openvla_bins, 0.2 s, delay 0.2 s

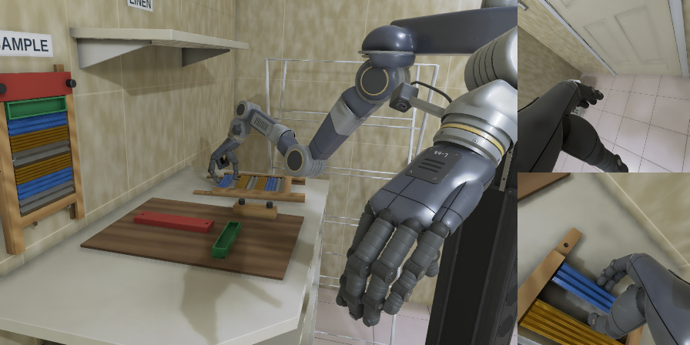R -111 18 1322, 18 95 25, -98 14 16, 43, tips 15 18 124, 24 75 125, 6 76 125, -10 41 61, -22 40 55. L 133 107 381, -3 96 28, 85 -12 51, 96, tips 15 12 123, 21 -106 124, 4 -106 125, -13 -107 122, -28 -104 102. Base. Camera 426, 4 -96 -28

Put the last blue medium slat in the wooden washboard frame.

137 128 127 128 128 128 114 128 128 128 128 128 128 128 128 128 128 128 129 128 128 129 128 128 128 128 128 128 255 128 128 128 128 128 128 128 128 128 128 128 128 128 128 128 128 128 128
